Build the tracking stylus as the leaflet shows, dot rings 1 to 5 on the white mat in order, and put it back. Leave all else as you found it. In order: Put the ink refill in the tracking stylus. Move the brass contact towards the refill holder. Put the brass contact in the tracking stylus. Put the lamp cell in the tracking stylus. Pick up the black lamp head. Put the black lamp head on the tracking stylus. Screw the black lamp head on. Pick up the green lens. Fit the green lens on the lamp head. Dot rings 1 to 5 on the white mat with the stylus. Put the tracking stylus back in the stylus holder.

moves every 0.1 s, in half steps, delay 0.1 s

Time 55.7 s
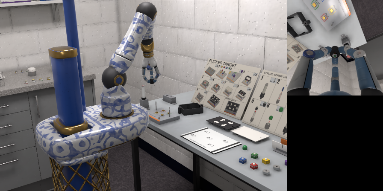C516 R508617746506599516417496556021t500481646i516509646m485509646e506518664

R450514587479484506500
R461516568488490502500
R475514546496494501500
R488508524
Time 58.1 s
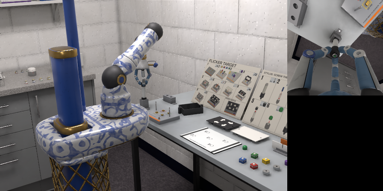C516 R497627764500600500423500436021t500481646i517509646m485509646e513542688

R500500496500394500500
R506500498500402500500
R504502499500436500500
R502506499
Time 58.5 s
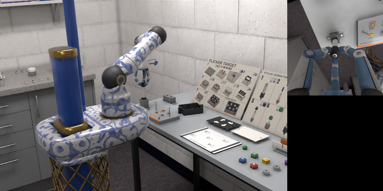C516 R497627763500600500484500401021t500481646i517509646m485509646e517546687

hold
R500504500
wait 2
R498504501500546500500
R498504501500590500500
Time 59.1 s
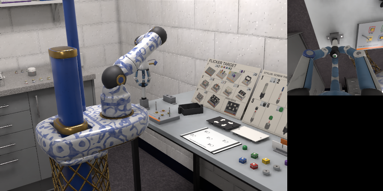C516 R497627763501600500488500401021t500481646i517509646m485509646e518547687

R500504500500612500500
R500504500500614500500e484484504
R500504500500614500500i485490492m513491493
R501504502500614500500
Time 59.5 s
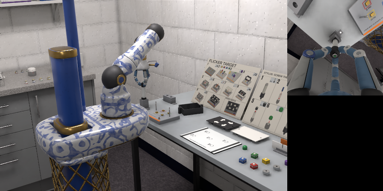C516 R497628763500600500427501432021t500481646i517508646m485509646e514543687

R501504502498614501500
R501504502500614500500
R503504501500614500500
R502504499500616500500e480486503
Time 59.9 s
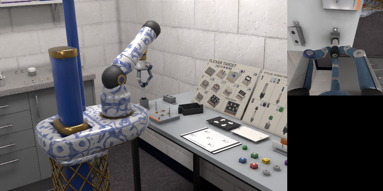C516 R497628764500600500400500505021t500481646i517508646m485509646e509539688

R503504501500616500500
R503504501500614500500
R500504500500614500500
R502504499499614498500
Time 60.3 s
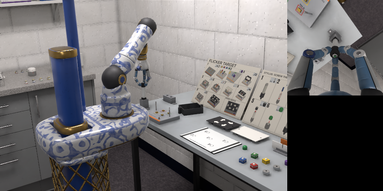C516 R497628764500600500435500576021t500481646i517508646m485509646e504535689

R502504499499614498500
R503504501500614500500t501513494i484491492m512490493
R502504499500616500500
R502504499500616500500e478490504
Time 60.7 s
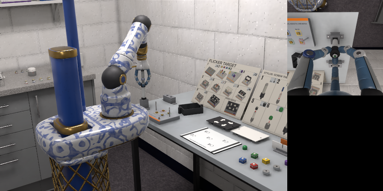C516 R497628764500600500510500600021t500481646i517509646m485509646e498532690

R502504499499614498500
R502504499499614498500
R502504499499614498500
R502504499501614497500
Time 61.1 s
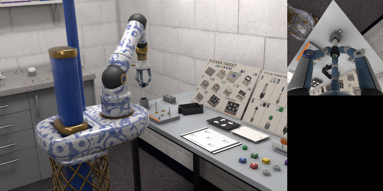C516 R497628764500600500579500561021t500481646i516509646m485508646e493530691

R502504499501616497500
R500504500500616500500
R500504500500614500500
R500504500499614498500e477498507
